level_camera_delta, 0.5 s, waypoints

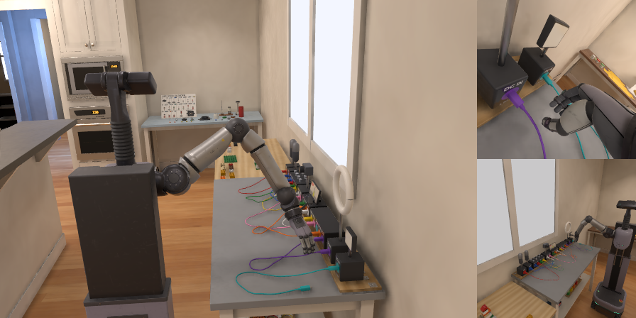R 222 703 1195, 20 98 4, 22 -1 -98, 21, tips 13 22 104, 17 57 106, 3 56 105, -10 56 102. Base. Camera 1582, -1 29 96, 100 4 0

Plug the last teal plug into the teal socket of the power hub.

R453522370501511502501t500500500i500500500m500500500r500500500 B500500500
